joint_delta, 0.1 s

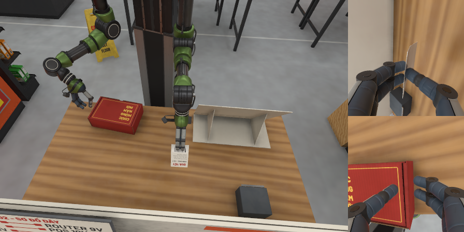R joints 21 -11 97 53 -104 61, 386 -201 133, 16 27 -95, 18 -95 -24, 24, tips 0 -21 145, 12 20 147, -12 20 147. L joints 19 -13 109 -1 -89 -2, 468 353 184, 69 22 -69, -67 -18 -73, 0, tips 0 7 144, 12 -7 146, -12 -7 146. Torso joints 822. Base. Camera 878 457 955, -57 -19 -80, -35 94 2

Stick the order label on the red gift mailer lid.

R500500500500500500499t500499500i500499500m500500500 L364452544491502621501t500495498i500504498m500505498 B500500500
